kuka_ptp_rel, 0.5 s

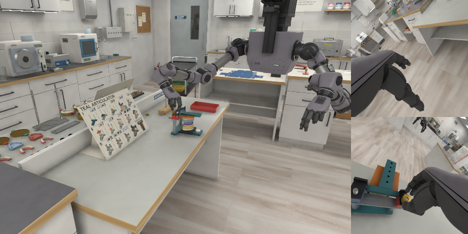R joints 53 18 56 52 -111 -84, 608 -334 170, 0 2 -100, 4 100 2, 24, tips 15 27 124, 22 66 125, 5 67 125, -11 40 66, -27 38 59. L joints 7 40 129 40 -89 16, 469 360 214, 0 0 -100, -98 17 0, 96, tips 15 10 124, 26 -103 125, 5 -104 125, -11 -40 66, -27 -37 59. Torso joints 733. Base. Camera 1635 517 650, -72 -59 -37, -64 77 0

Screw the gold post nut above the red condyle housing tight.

R: PTP_REL {A1 -1.18, A2 0.22, A3 1.18, A4 0.32, A5 1.26, A6 1.67}
R: GRIP(18.2)
R: SET_thumb({thumb_x 0.1, thumb_y 4.1, thumb_z 0.0})
R: SET_index({index_x 0.3, index_y -4.1, index_z 0.0})
R: SET_middle({middle_x 0.0, middle_y -5.1, middle_z 0.0})
L: PTP_REL {A1 -0.15, A2 0.13, A3 0.09, A4 0.06, A5 0.08, A6 0.11}
